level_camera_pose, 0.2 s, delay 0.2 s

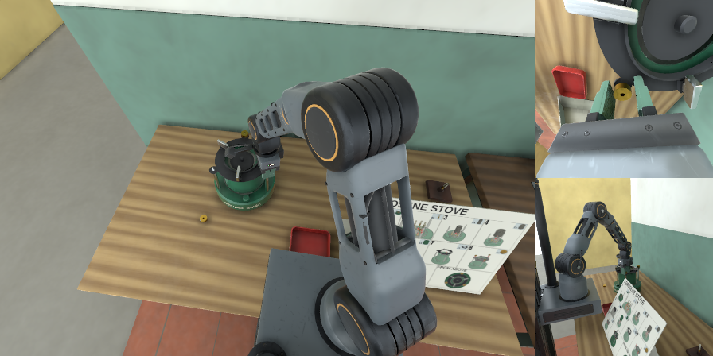R -3 629 420, 0 100 0, -27 0 96, 32. Base. Head 9 58. Camera 820, 0 85 52, 100 0 0
R499657355500600500473500596032 B500500500 E500500

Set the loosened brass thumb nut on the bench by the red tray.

R499657355501600499558500582032
